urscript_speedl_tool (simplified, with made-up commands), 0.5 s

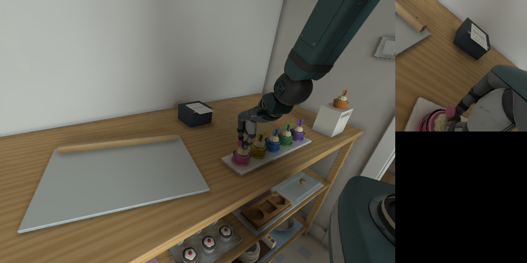R 167 309 530, 0 100 0, -30 0 95, 3, tips 15 33 124, 16 57 125, 6 45 63. Base. Camera 1213, 3 47 88, 100 -7 0

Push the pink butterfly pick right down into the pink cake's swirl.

speedl(in_tool([0.000, 0.000, 0.000, 0.00, 0.00, 0.00]), a=5)
rq_move(214)
set_thumb([0.000, -0.014, 0.000])
set_index([-0.001, 0.022, 0.000])
set_middle([0.000, -0.001, 0.013])
set_base([0.000, 0.000, 0.000])
